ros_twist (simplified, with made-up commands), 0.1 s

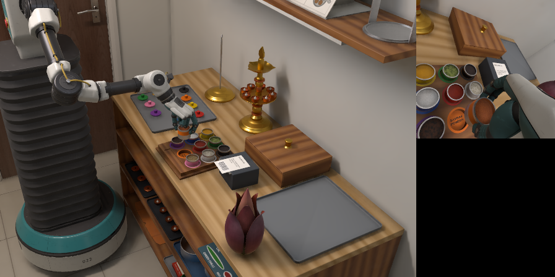R 407 -571 937, 0 0 -100, 72 -69 0, 43, tips 15 17 124, 24 74 125, 6 74 126, -10 42 56, -22 42 51. Base. Camera -218 -1979 1924, 38 74 -56, 89 -45 2

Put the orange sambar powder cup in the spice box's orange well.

twist: {linear: {x: 0.002, y: 0.002, z: -0.055}, angular: {x: 0.00, y: 0.00, z: 0.00}}
gripper: {position: 0.028}
thumb: {thumb_x: 0.000, thumb_y: 0.000, thumb_z: 0.000}
index: {index_x: 0.000, index_y: 0.000, index_z: 0.000}
middle: {middle_x: 0.000, middle_y: 0.000, middle_z: 0.000}
ring: {ring_x: 0.000, ring_y: 0.000, ring_z: 0.000}
little: {little_x: 0.000, little_y: 0.000, little_z: 0.000}
cmd_vel: {linear: {x: 0.000, y: 0.000}, angular: {z: 0.00}}
